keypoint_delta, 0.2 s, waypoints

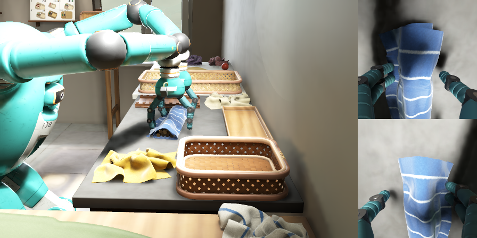R -24 361 1207, 2 100 -1, -98 2 17, 98, tips 0 -58 146, 12 57 147, -12 57 147. L -3 364 1359, -2 100 0, 98 1 -18, 79, tips 0 48 146, 12 -48 147, -12 -48 147. Base. Camera 391, 0 27 96, 100 0 0

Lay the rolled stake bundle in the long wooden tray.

R500510500508498499500502501t500500500i500500500m500500500 L501508500491500501505500499t500496500i500505500m500505500 B500499500
